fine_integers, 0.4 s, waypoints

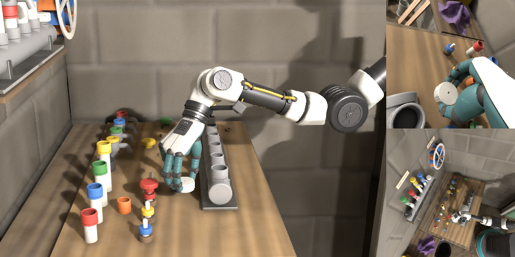R 638 -194 78, 0 0 -100, 78 63 0, 37, tips 15 20 124, 24 72 125, 6 72 125, -10 42 57, -22 41 52. Base. Camera 829 784 552, -20 -92 -33, -98 21 0
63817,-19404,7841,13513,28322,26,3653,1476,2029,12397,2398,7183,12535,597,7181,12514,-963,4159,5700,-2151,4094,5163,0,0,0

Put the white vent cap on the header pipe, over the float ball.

61101,-28609,10424,13526,28354,3,2200,1583,3650,12058,2268,6361,12412,595,6340,12279,-1064,4249,5608,-2121,4097,5152,3,-18,0
